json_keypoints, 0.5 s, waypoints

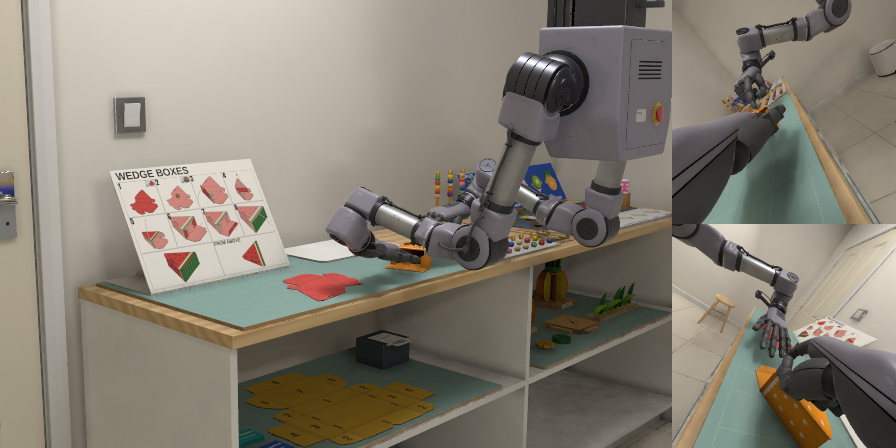R 471 -113 855, 13 35 -93, 33 87 37, 0, tips 33 78 94, 26 110 121, 5 40 64, -11 37 59, -27 36 54. L 467 88 801, 0 -30 -96, -1 96 -30, 26, tips 56 -104 74, 30 -140 101, 5 -150 106, -20 -145 98, -44 -122 85. Base. Camera -736 1781 1297, 62 -77 -17, -78 -63 0
{"right": {"points": [455.5, -155.4, 966.4, 467.6, -122.0, 851.3, 474.2, -104.7, 858.8], "thumb": [33.0, 78.3, 94.5], "index": [26.4, 110.0, 121.5], "middle": [5.0, 40.3, 63.8], "ring": [-11.2, 37.0, 59.0], "little": [-26.8, 36.0, 54.5]}, "left": {"points": [467.3, 123.1, 916.1, 466.8, 109.6, 794.6, 467.1, 65.4, 808.3], "thumb": [55.8, -103.7, 74.4], "index": [29.9, -140.0, 101.1], "middle": [5.0, -150.0, 106.4], "ring": [-20.1, -144.8, 97.8], "little": [-44.2, -121.8, 84.8]}, "base": [0.0, 0.0, 0.000]}

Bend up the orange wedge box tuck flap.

{"right": {"points": [497.9, -164.9, 968.3, 512.4, -138.8, 851.7, 521.5, -122.2, 858.2], "thumb": [33.1, 78.4, 94.4], "index": [26.0, 109.1, 121.5], "middle": [5.0, 40.3, 64.3], "ring": [-11.0, 37.1, 58.9], "little": [-26.7, 35.8, 54.6]}, "left": {"points": [497.0, 139.7, 890.8, 494.2, 116.8, 770.8, 489.3, 73.9, 788.1], "thumb": [55.7, -103.7, 74.3], "index": [29.7, -142.7, 97.5], "middle": [5.0, -152.9, 101.6], "ring": [-20.3, -145.2, 97.6], "little": [-44.4, -122.3, 84.2]}, "base": [0.3, 0.0, 0.000]}
